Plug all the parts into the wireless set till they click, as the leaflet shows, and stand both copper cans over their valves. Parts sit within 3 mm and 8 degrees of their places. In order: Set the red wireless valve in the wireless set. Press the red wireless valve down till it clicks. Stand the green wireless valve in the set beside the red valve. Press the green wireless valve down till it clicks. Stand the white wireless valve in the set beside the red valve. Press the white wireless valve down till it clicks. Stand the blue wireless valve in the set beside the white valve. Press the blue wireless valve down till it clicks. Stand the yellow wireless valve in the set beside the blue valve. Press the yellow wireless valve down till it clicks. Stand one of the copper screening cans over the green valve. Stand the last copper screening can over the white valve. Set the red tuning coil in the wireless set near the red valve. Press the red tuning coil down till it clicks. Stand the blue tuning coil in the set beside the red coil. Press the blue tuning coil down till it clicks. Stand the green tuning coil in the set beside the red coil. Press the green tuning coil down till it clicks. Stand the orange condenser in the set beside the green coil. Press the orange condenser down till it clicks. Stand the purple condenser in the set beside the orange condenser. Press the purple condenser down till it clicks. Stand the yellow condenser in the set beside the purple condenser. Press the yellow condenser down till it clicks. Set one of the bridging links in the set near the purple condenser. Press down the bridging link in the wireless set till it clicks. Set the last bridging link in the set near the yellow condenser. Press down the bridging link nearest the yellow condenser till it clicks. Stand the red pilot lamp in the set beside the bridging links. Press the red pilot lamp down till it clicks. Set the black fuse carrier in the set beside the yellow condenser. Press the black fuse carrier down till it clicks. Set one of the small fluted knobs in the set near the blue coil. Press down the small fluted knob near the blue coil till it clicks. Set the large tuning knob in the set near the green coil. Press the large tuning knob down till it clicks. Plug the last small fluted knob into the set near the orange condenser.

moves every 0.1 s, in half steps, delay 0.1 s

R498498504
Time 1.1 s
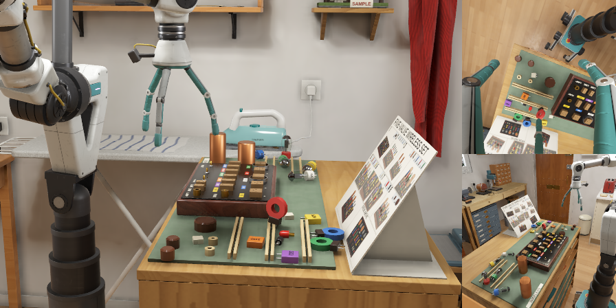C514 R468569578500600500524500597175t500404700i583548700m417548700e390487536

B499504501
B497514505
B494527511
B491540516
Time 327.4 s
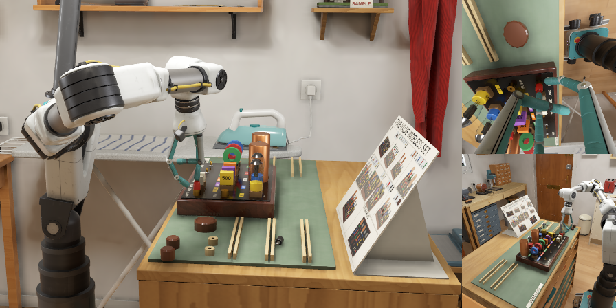C514 R478609622506596525426487567050t500554654i518510699m483510698e437539524

R498530501m504495504
Rm506493504
Rm506493504
R499530498492500503500
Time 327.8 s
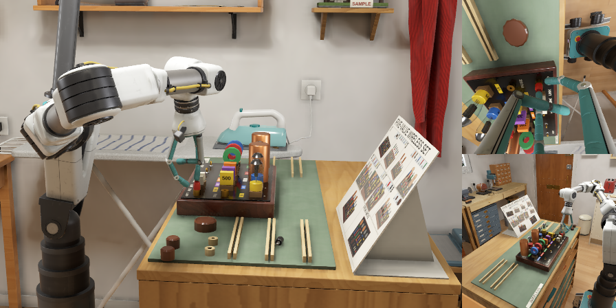C514 R478609623507596527426487566048t500554654i518510699m484509698e436540523

R499532498
Rm503495505
R499524498m501496505
R499506498m500497505
R499486498491502504500m498498504
R500464500491506504500m497498502
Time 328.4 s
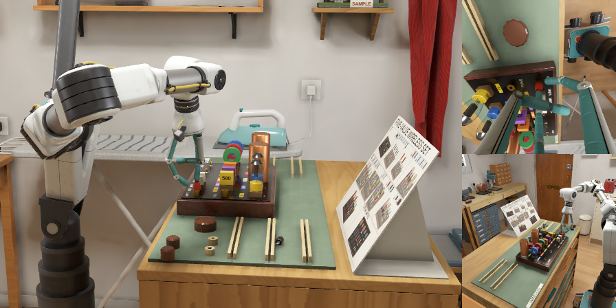C514 R478608622507596527426487566049t500554654i518510699m484509700e436540523

R506450495492510503500m496498499
R520448483494516505500m499501497e491476504
R540462464495524506500m501502497e487486499
R564482442493536510500
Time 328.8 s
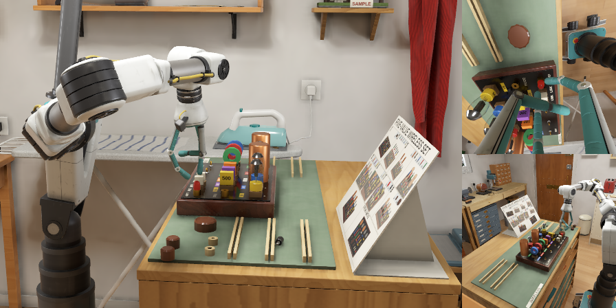C514 R479603621506597523430488570050t500554654i518510699m481508701e436537525

R584494422491548511500
R599504409488562514500m500501500
R606510401488570514500
R611516398485576513500e519496513
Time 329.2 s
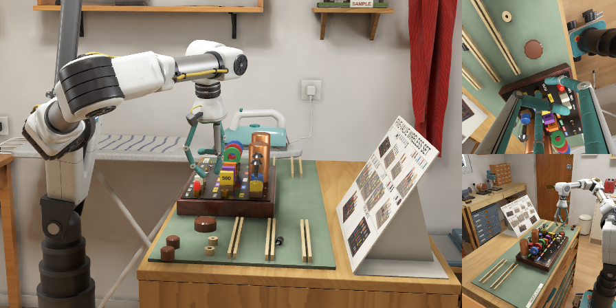C514 R491601609504598518449487585049t500554654i518510699m483509699e436536525

R611518398484578512500e524494517
R611520398483576510500e532492524
R608522400484572509500e540496528
R604526405486566505500
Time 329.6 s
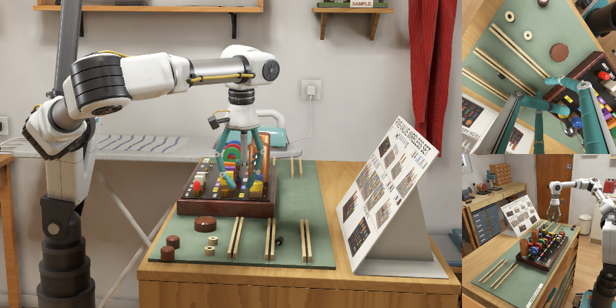C514 R509604591502600509490492599049t500554654i518510699m483510699e440535528

R592528416487554502500
R571530431490542500500
R549532452493528500500
R527540476
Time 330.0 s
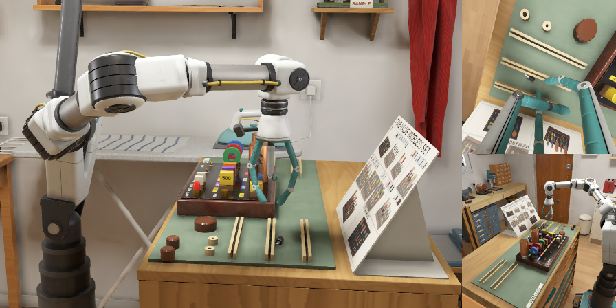C514 R525609576500600502523498597049t500554654i518510699m483510699e447535532

R511536492497508500500
R502524499
hold
hold
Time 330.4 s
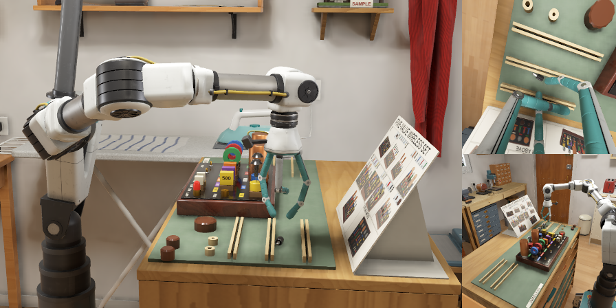C514 R529615573499600500530500595049t500554654i518510699m483510699e449537533

hold
Ri490494500m510495500
hold
hold
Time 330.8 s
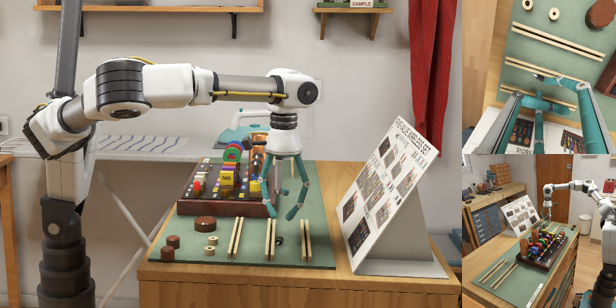C514 R528615573500600500530500595043t500554654i513507699m487508700e449537533

Rm503498500
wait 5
R498502504
R497508502
R497518502
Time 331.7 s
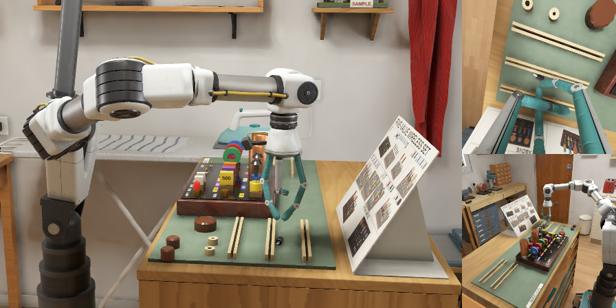C514 R528615573500600500530500595034t500554654i508504699m493504700e449537533

R498526501
R498534501e503532488
R498538501e506536488
R498538501
